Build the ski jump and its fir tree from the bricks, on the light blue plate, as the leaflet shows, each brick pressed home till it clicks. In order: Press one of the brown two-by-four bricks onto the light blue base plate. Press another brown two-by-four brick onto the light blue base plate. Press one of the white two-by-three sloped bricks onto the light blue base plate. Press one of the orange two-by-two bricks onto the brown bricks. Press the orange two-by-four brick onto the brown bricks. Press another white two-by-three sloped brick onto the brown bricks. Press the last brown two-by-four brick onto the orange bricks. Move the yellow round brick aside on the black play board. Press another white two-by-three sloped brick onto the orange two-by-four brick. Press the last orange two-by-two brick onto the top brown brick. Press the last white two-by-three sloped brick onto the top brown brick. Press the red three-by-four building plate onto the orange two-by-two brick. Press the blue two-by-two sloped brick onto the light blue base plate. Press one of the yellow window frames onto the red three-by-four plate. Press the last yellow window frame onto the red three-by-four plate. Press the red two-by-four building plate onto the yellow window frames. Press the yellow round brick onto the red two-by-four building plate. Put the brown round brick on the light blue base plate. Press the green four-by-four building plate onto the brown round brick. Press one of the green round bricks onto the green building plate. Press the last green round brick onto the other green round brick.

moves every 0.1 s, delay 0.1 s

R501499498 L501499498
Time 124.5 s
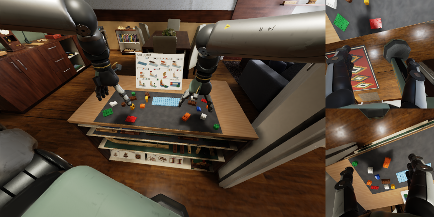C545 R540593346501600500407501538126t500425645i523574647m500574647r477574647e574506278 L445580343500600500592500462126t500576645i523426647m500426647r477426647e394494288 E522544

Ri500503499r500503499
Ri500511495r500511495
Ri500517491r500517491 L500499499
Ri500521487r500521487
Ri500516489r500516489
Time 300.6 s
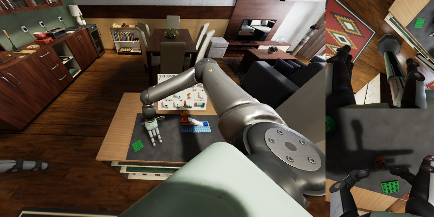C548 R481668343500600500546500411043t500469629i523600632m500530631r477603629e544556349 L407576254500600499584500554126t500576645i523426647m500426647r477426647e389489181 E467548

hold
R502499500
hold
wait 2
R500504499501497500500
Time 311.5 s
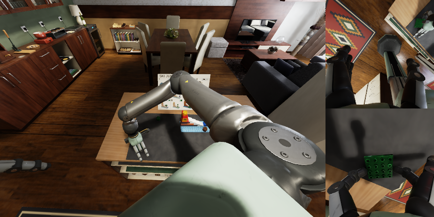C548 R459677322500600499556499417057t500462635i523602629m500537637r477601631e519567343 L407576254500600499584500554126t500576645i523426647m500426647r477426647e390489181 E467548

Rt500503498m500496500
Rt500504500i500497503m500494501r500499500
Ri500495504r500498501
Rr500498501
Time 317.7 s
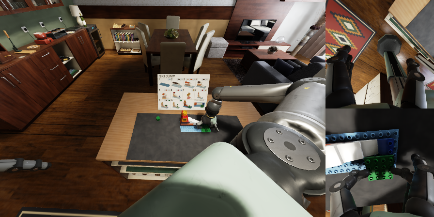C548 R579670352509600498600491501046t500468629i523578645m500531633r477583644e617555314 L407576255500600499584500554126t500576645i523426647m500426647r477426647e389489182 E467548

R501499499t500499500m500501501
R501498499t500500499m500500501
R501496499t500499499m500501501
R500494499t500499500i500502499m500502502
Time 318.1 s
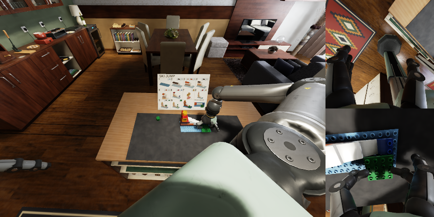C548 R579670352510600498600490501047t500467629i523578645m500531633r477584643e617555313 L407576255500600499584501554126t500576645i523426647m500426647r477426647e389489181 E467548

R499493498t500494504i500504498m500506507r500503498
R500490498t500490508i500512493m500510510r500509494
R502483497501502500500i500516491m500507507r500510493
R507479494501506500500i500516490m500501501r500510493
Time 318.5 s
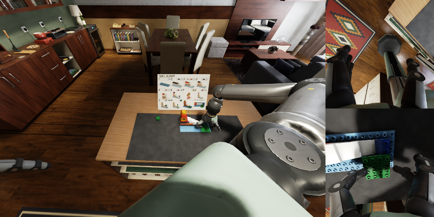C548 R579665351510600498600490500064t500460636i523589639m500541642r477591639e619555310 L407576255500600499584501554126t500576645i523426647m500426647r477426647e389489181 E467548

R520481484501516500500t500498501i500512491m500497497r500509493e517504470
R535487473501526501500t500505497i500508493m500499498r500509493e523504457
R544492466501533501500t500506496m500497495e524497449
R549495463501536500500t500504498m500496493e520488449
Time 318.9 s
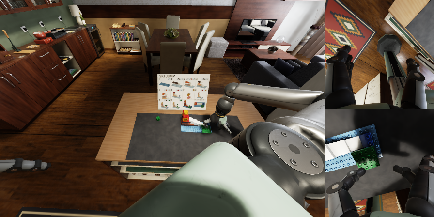C548 R595659340508600497591491459058t500461635i523600632m500537638r477601630e628555293 L407575255500600499584501554126t500576645i523426647m500426647r477426647e389489181 E467548

R548498464502537500500t500500501m500496493e516486449
R548500464502537501500m500496494
R548501464502537501500i500502498m500499500
R548502464502536501500t500507498i500501499m500492498r500498501e504499447
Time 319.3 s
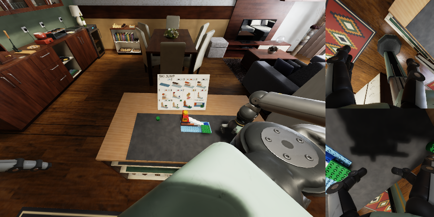C548 R614659326506600496560494420054t500461636i523600631m500533632r477602629e633551270 L407576255500600499584501554126t500576645i523426647m500426647r477426647e388489182 E467548

R549505463502536502500t500502498i500502498m500499499r500500499e501501448
R547507464503536503500t500504493m500498498r500501499e498504451
R546509465503535502500t500503494m500501499e496506458
R540511469502530502500t500504497m500498499e496507470
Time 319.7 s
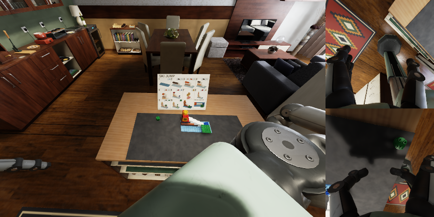C548 R637663309501600499503499400045t500467629i523600632m500530631r477603629e632552249 L407575255500600500584501554126t500576645i523426647m500426647r477426647e388489182 E467548

R529514477501522501500t500506500i500501499m500487495r500497503e497503484
R518515486501514501500t500498501i500503497m500501500r500500501e499499496
R508509494501507500500t500499500m500501501e501497501
R502502498t500499499m500507502
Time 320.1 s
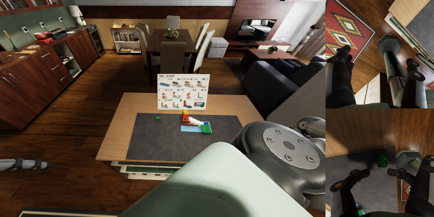C548 R644668303499600500484500401041t500468630i523599632m500526630r477602629e631552245 L407576255500600500584501554126t500576645i523426647m500426647r477426647e388489182 E467548

Ri500503498
Rr500501499
R499499499500500500500i500504497
R500500497500502500500i500502498
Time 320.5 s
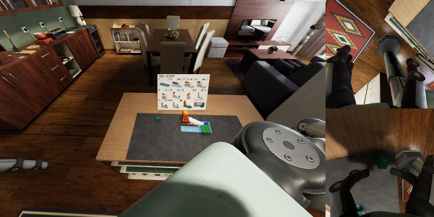C548 R644668303500600500484500401044t500468629i523603629m500530630r477601630e632552245 L407576255500600499584501554126t500576645i523426647m500426647r477426647e388489182 E467548

R500502496500504500500
R500505496500504500500i500501499r500502498
R500508495500504500500
R500511496500503500500
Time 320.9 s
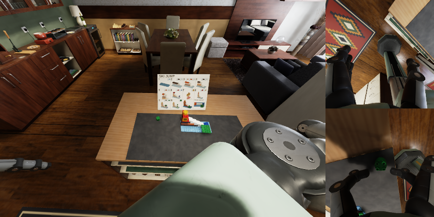C548 R644670302500600500479500402044t500468629i523601631m500530630r477601631e631554244 L407576255500600499584501554126t500576645i523426647m500426647r477426647e388489182 E467548

R499513498t500503500i500502498m500499500
R499511499t500507500m500495500r500502498
R500507500t500510500m500492500
Rt500511500m500489500
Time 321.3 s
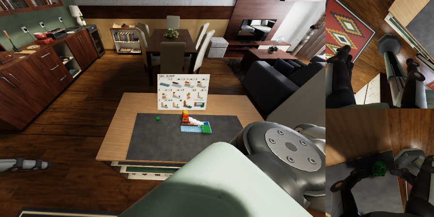C548 R644675301500600500477500403035t500473629i523601631m500526630r477601631e631556245 L407576255500600499584501554126t500576645i523426647m500426647r477426647e388489182 E467548

R499500499t500510500m500489501r500502498
Rt500497500m500499500
Rt500502497i500500499m500490494r500500499
Rt500509493i500498502m500480487r500498502
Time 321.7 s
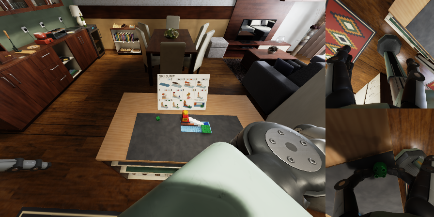C548 R644675301500600500477500403028t500476630i523600632m500521631r477600632e632556245 L407576255500600499584501554126t500576645i523426647m500426647r477426647e389489182 E467548

R499498500t500516490i500495504m500475483r500495504
R496489502t500515491i500494504m500477486r500494504e500498498
R491480506t500517492i500494505m500474485r500494504e500492498
R479477514500498500500i500493504r500493504e501492504 Le499500500
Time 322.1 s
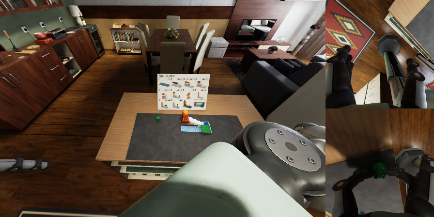C548 R641670304500600500478500403026t500477628i523592638m500520629r477592638e631555245 L407576255500600499584501554126t500576645i523426647m500426647r477426647e388489182 E467548

R466478524500496500500i500493504r500493504e503495514
R456481532500495500500i500493504m500473484r500493504e504499523
R452485535499495500500i500493504m500473483r500493504e504503532
R451489536499495500500i500493504r500493504e504504538
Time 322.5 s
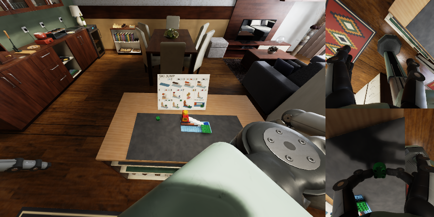C548 R622663318500600500485500401025t500477628i523583643m500520630r477583642e633554253 L407576255500600499584501554126t500576645i523426647m500426647r477426647e388489182 E467548

R450491537500495500500e502505543 Le502501499
R449493536500495500500e499506548
R450494537500495501500e496504551
R450498536500495501500e491505556
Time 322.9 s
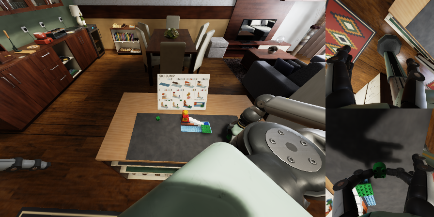C548 R600660335500600500493500400025t500477628i523580645m500520630r477579645e632556274 L407575255500600499584501554126t500576645i523426647m500426647r477426647e389489182 E467548

R451499536500495500500e487502557
R453502534500495500500e483501556
R457505530500495501500
R471509520
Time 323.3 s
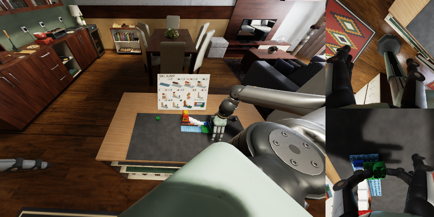C548 R581663349500600499500499400025t500477628i523580645m500520630r477579645e626556298 L407575255500600499584501554126t500576645i523426647m500426647r477426647e389489181 E467548

R483512511501498500500
R493509503501499500500
hold
hold
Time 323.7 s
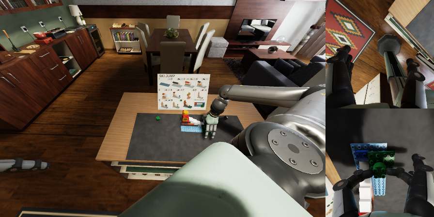C548 R579666351500600500501500400025t500477628i523580645m500520630r477579645e622556305 L407575255500600499584501554126t500576645i523426647m500426647r477426647e389489181 E467548

hold
R500500498500501500500
R501501496500502499500
R501502496
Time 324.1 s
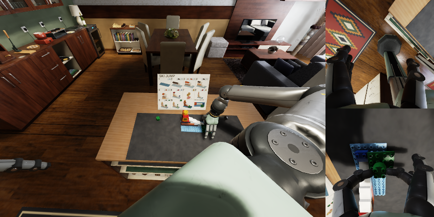C548 R579666351500600500499500400025t500477628i523580645m500520630r477579645e622556305 L407575255500600499584501554126t500576645i523426647m500426647r477426647e389489181 E467548

R501502497
R502502498
hold
hold
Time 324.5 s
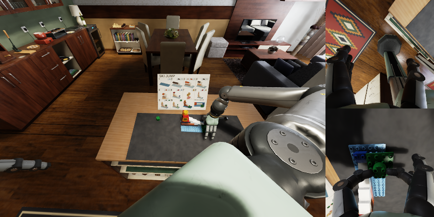C548 R579667351500600500499500400026t500477628i523580645m500520630r477579645e622556305 L407575255500600499584500554126t500576645i523426647m500426647r477426647e389489182 E467548

hold
R503501498
R504500497
R504500497
hold
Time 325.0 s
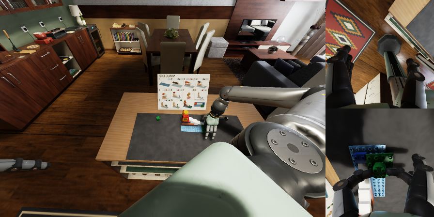C548 R580667350500600500499500400025t500477628i523580645m500520630r477579645e623556304 L407575255500600499584501554126t500576645i523426647m500426647r477426647e389489181 E467548

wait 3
R500500499
hold
R500501500
R500503499
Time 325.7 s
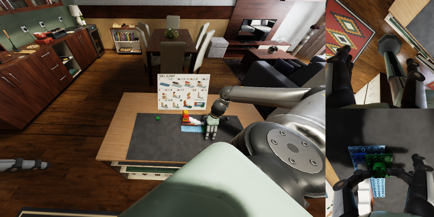C548 R580667350501600500499500400026t500477628i523580645m500521630r477579645e622556304 L407575255500600499584501554126t500576645i523426647m500426647r477426647e389489182 E467548

R500506499
R500508499
R500508499
hold
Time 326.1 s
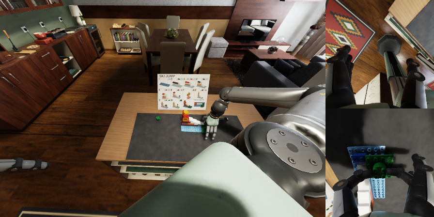C548 R580669351501600500499500400026t500477628i523580645m500521629r477579645e622556306 L407576255500600500584500554126t500576645i523426647m500426647r477426647e389489182 E467548

hold
hold
R501503499
R501500499t500512494i500499500m500479489r500499500
Rt500504498m500492497
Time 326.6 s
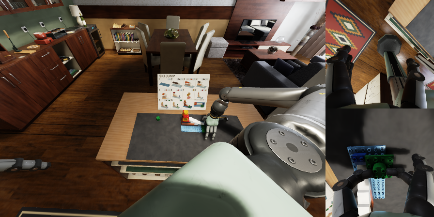C548 R580668351501600500499500400026t500477628i523579645m500520630r477579645e622556305 L407576255500600499584500554126t500576645i523426647m500426647r477426647e389489182 E467548

R501500499t500499500i500501500m500499500r500501500
Ri500501500m500501500r500501500
Rt500499500
Rt500499500
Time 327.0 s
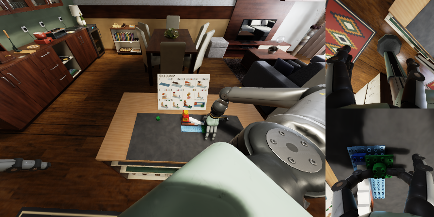C548 R580668350501600500499500400029t500475628i523580645m500522630r477580645e622556305 L407575255500600499584501554126t500576645i523426647m500426647r477426647e389489181 E467548

Rt500497500m500502500
Rt500496501m500504500
Rt500496500
Rt500498500i500507496r500507496
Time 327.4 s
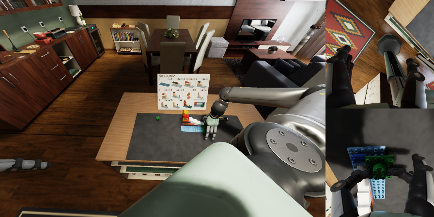C548 R580669350501600500499500400036t500472628i523580645m500525630r477580645e622556305 L407575255500600499584501554126t500576645i523426647m500426647r477426647e389489181 E467548

Ri500512493r500513492
Rt500500501i500513492m500501501r500517489
R499497499t500499501i500512491m500502501r500513491
R499487499t500497501i500511492m500504501r500511492
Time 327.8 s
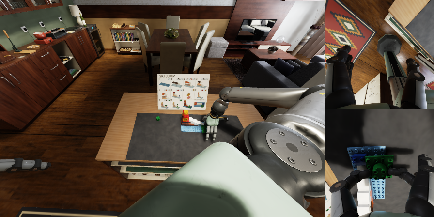C548 R580668350501600500499500400038t500471628i523593637m500527631r477595635e622555305 L407575255500600499584501554126t500576645i523426647m500426647r477426647e389489181 E467548

R497476502500499500500i500509493
R489466511500494500500r500504496
R479461521500489500500i500502498
R470461530500485499500r500501499
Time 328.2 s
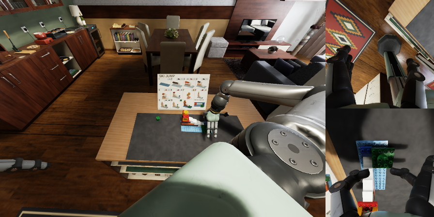C548 R575655356500600500508500400043t500469629i523601630m500530631r477600632e621555307 L407575255500600499584501554126t500576645i523426647m500426647r477426647e389489182 E467548

R463464536500482499500
R459467537500481500500i500503497r500503498
R457470535500480500500r500504497e464487540 Le499500500
R452473531500478500500r500502498e459484540
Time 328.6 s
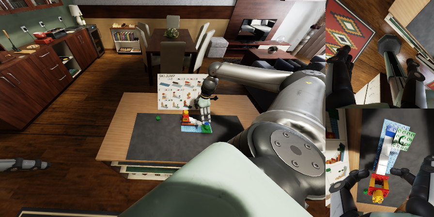C548 R558641372500600500535500406044t500468629i523600631m500530631r477602630e609551323 L407575255500600499584501554126t500576645i523426647m500426647r477426647e389489181 E467548

R447476527501477500500e453478538
R443481521501476500500r500501499e449475535
R440485515501476500500e448475530
R439493506500476500500e447479525
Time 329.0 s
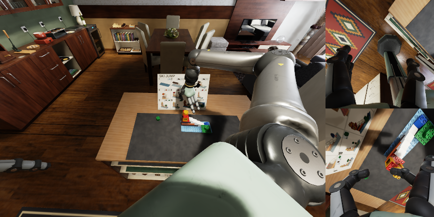C548 R533633382500600500566500425044t500468629i523600631m500530631r477601631e588541338 L407576255500600499584501554126t500576645i523426647m500426647r477426647e389489181 E467548

R438500500501477500500e448487521
R439510495501478500500e449497518
R443520491500480501500e450505515
R449533490500482501500e455514512
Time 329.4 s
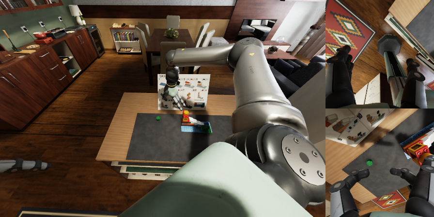C548 R504639381500600500589500455044t500468629i523600631m500530631r477601630e566538346 L407576254500600499584501554126t500576645i523426647m500426647r477426647e389489181 E467548

R459543491501485501500e460523509
R471549492501490501500e466529506
R481551494500494501500
R491543497500497501500
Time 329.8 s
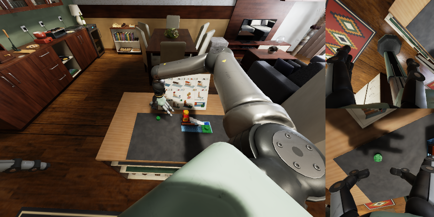C548 R493658378500600499594500467044t500468629i523600631m500530631r477601630e551549349 L407575254500600499584500554126t500576645i523426647m500426647r477426647e390489181 E467548

R498533499
R501517499501500500500
R501505499
hold
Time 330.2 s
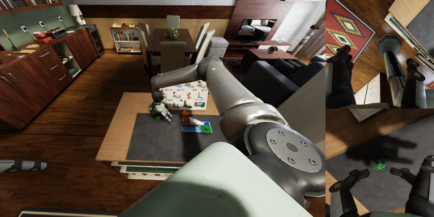C548 R492667378500600500595500469044t500468629i523600631m500530631r477601630e547554349 L407575254500600499584500554126t500576645i523426647m500426647r477426647e390489181 E467548

R501499499
hold
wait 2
R502499499
hold
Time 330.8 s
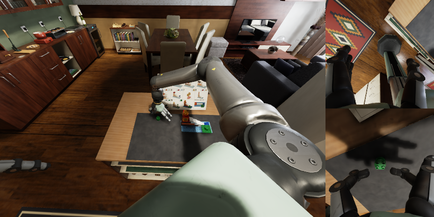C548 R492667378500600500595500468044t500468629i523600631m500530631r477601630e548554349 L407575254500600499584500554126t500576645i523426647m500426647r477426647e390489181 E467548

hold
hold
R500504499500505500500
R500510499500509500500
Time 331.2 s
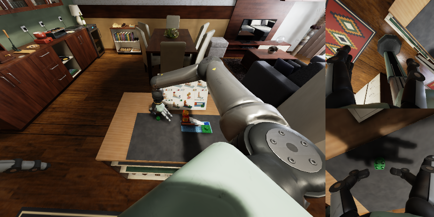C548 R492668378500600500594500466044t500468629i523600631m500530631r477601630e548555349 L407575254500600499584500554126t500576645i523426647m500426647r477426647e390489181 E467548

R501515499500509500500
R501516499500506501500t500503500i500502498m500498500r500501499
R500514499t500507500m500494500
R500509499t500510500m500491500
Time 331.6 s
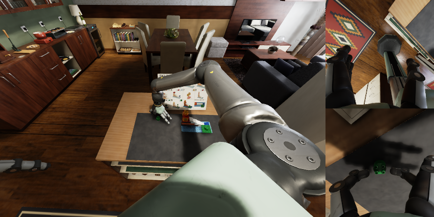C548 R492675378500600500590500457040t500470629i523600632m500528631r477601631e547559348 L407575254500600499584500554126t500576645i523426647m500426647r477426647e390489181 E467548

R501504499t500512500m500489500
R501501499m500489500
Rt500498499m500495498
Rt500504495i500500499m500484490r500499501
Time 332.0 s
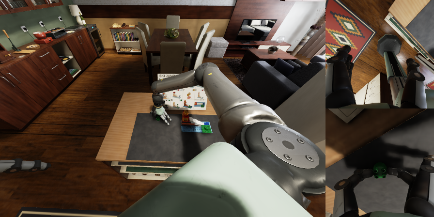C548 R492676378499600500590501457027t500477630i523600632m500522632r477601631e546560348 L407575254500600499584500554126t500576645i523426647m500426647r477426647e390489181 E467548

Rt500512492i500497502m500475483r500496503
R501498499t500516491i500495504m500475483r500493505
R501487498t500517491i500495504m500473484r500493505
R503475496500501500500t500517492i500497502r500493505
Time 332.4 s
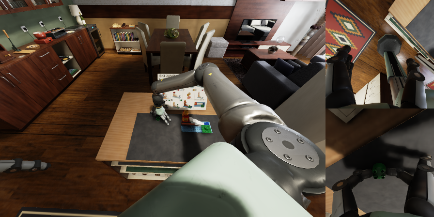C548 R492675378500600500590500457026t500476628i523593637m500520630r477595635e547559348 L407575254500600499584500554126t500576645i523426647m500426647r477426647e390489181 E467548

R508463491500503500500i500498502r500493504
R514455484500506500500i500498501m500473483r500493504
R523454476500510500500t500517491i500498501m500473482r500493504e535474496 Le499499503
R530458468499514499500r500493504
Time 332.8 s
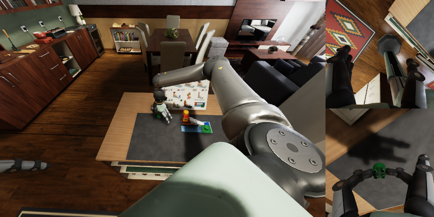C548 R498657372499600501586501449025t500476628i523587641m500519631r477586641e560549348 L407575254500600499584500554126t500576645i523426647m500426647r477426647e389489181 E467548

R537463463499516499500r500493504
R541469462499518500500
R546475463499520500500r500496502
R550480465499521499500
